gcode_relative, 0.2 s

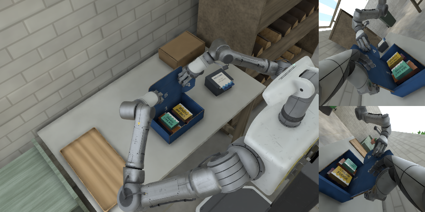R 600 -117 1007, 32 23 -92, 6 96 26, 58, tips 12 12 134, 25 86 135, 6 85 135, -11 86 131. L 604 114 1007, 32 -24 -92, 0 97 -26, 58, tips 12 -12 134, 25 -86 135, 7 -86 135, -11 -86 132. Base. Camera -86 624 2173, 46 -37 -81, -67 -74 -4

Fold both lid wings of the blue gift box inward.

T1 G91 G1 X-6.2 Y22.6 Z0.7 A0.7 B1.5 C-2.1 S42.6
T1 M100 (thumb) -0.2 2.9 0.0
T1 M100 (index) -1.2 -1.7 0.0
T1 M100 (ring) 0.8 -2.2 0.0
T2 G91 G1 X-6.7 Y-21.8 Z1.1 A-0.6 B1.3 C2.2 S50.7
T2 M100 (thumb) 0.4 -2.6 0.1
T2 M100 (index) 0.0 2.4 -0.5
T2 M100 (middle) 0.0 1.1 0.0
T2 M100 (ring) 0.0 2.9 -0.2
